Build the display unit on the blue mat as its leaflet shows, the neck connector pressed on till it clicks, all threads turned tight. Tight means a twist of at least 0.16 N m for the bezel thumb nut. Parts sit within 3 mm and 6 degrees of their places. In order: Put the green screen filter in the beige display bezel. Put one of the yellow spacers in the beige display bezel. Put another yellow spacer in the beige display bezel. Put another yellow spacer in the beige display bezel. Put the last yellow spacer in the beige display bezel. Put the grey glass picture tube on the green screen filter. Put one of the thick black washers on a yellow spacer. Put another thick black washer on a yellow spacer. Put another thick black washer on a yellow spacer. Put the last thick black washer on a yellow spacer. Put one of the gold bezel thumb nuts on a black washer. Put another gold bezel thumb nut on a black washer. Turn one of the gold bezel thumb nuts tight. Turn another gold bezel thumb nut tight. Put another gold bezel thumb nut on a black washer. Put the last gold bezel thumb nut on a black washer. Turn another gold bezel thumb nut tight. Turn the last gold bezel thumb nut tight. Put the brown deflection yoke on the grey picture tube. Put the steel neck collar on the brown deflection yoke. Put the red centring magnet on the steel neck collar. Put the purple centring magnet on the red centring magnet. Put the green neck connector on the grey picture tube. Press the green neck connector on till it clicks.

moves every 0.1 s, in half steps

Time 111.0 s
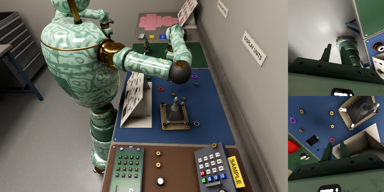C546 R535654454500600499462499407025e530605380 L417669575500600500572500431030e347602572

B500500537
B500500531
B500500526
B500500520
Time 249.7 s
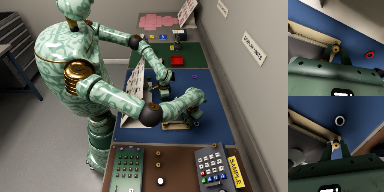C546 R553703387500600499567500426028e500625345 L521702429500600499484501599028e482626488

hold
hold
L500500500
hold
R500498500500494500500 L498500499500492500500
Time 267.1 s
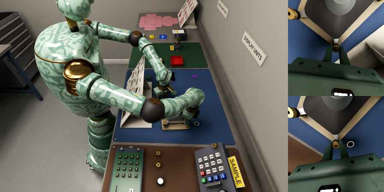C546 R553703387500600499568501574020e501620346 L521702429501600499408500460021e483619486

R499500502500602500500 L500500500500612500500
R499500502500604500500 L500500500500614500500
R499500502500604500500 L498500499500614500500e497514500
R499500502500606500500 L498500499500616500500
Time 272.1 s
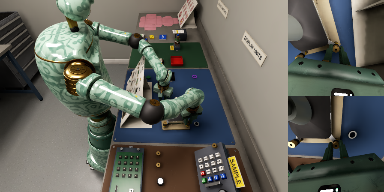C546 R553703387500600500597500524020e501621346 L521702429500600499414501551021e482624487

R498500499500524500500 L500500500501526498500
R498500499500530500500 L500500500500530500500
R498500499500532500500 L499500502500530500500
R498500499500530500500 L499500502500530500500e500496500
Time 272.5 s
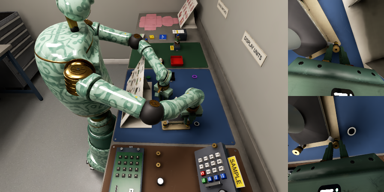C546 R553703387500600500600500504020e501622346 L521702429500600499426501567021e482625487

R498500499500530500500 L499498502500532500500
R498500499500530500500 L499500502500532500500
R498500499500530500500 L499500502500530500500
R498500499500532500500 L499500502500530500500
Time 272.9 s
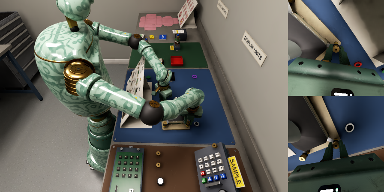C546 R553703387500600500598500481020e500622346 L521702429500600499444501583021e482625487

R498500499500532500500 L500498500500530500500
R498500499500530500500 L500498500500530500500
R498500499500530500500 L499498502500532500500
R498500499500530500500 L499498502500530500500
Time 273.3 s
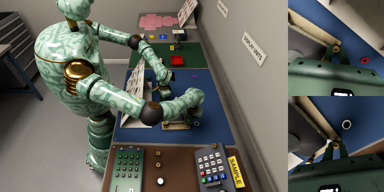C546 R553703387500600500591500458020e500623346 L521702429500600499465501594021e482626488

R498500499500532500500 L499498502500530500500
R498500499500532500500 L499498502500532500500
R498500499500530500500 L499498502500530500500
R498500499500530500500 L499498502500518500500
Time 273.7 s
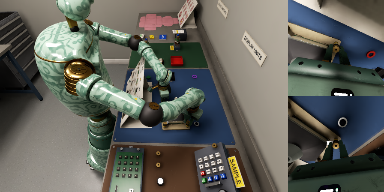C546 R553703387500600499576500435020e500624345 L521702429500600499490501599021e481627488

R497500500500532500500
R497500500500532500500
R497500500500528500500
R497500500500518500500
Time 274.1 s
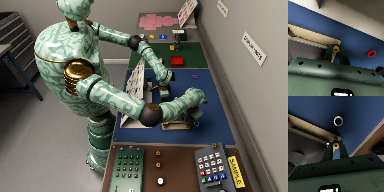C546 R553703387500600499560499420020e500625345 L521702429500600499491501600021e481627488

hold
hold
R497500500500500500510 L499498502500498500510
R497500500500500500508 L499498502500498500507
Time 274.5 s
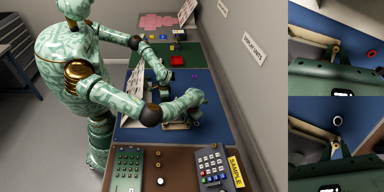C546 R553703387500600499559500419030e500625345 L521702430500600499491501600031e481627488

R497498500
hold
hold
hold
R500498500500452500500 L498500499500458500500
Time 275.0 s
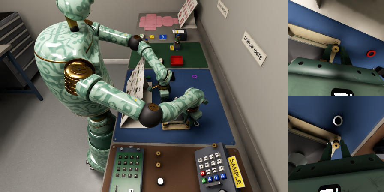C546 R553703387500600499559500419028e499625345 L521702430500600499490501600028e481627488

R500498500500402500500 L498500499500414500500e505486496
R500498500500388500500 L500498500500400500500
R500500500500386500500 L500498500500398500500
R497500500500386500500 L498500499500396500500
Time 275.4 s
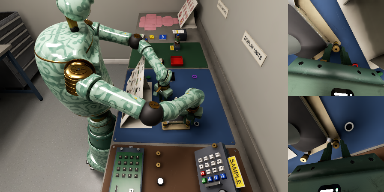C546 R553703387500600500599500486028e500623345 L521702429500600499428501569028e482625487

R499498502500386500500 L497500500500396500500e503484495
R500498500500386500500 L499498502500396500500
R500498500500386500500 L499498502500398500500
R498498499500386500500 L500498500502398501500
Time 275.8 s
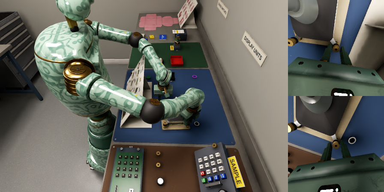C546 R553703387499600500574501567028e501620346 L521702430501600499400501497028e483621487

R498498499500390500500 L498498499502402501500e502484490
R500500500500408500500 L498500499500418500500
R499500502500434500490 L499500502500440500490
R499498502500466500500 L499500502500468500500
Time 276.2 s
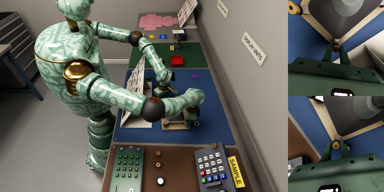C546 R553703387499600499515501599020e502619347 L521702429500600500420500440021e483619485

hold
hold
R500498500501506498500 L499498502500506500496
R500498500501538498500e500496497 L499498502500538500500
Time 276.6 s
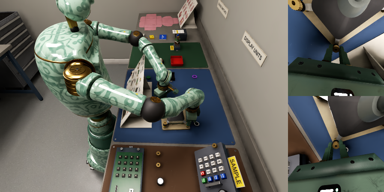C546 R553703387500600500513500599020e502619346 L521702429500600500422500438021e483619485

R500498500500572500500 L500498500500572500500
R499498502500588500500 L500498500500588500500
R499498502500590500505 L500498500500590500500e499508502
R499498502500590500500 L500498500500590500500
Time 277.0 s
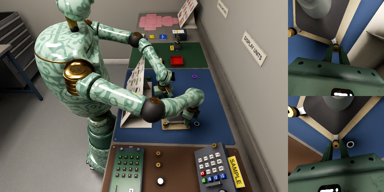C546 R553703387500600500567501574022e501619346 L521702429500600500400500494020e483621486

R499500502500586500500 L500498500498586499500
R500500500500572500500 L499500502498572499500
R498500499500552500490 L500500500500552500490
R498500499500528500500 L498500499500528500500
